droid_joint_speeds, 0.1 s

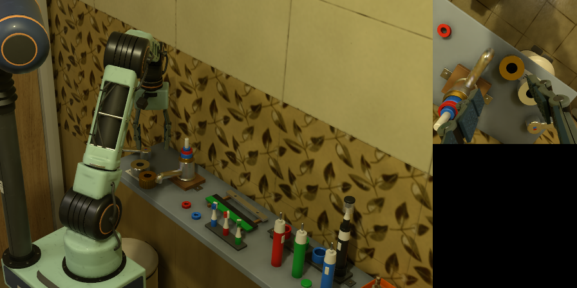R joints -14 24 24 96 -11 62 -4, 450 260 147, 0 0 -100, -70 71 0, 66. Torso joints 286. Base. Camera -740 -1078 1181, 64 58 -50, 69 -73 3

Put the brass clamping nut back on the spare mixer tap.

[0.06, 0.23, 0.17, 0.30, -0.24, -0.46, -0.90, 0.52, 0.001, 0.000, 0.000, 0.00]
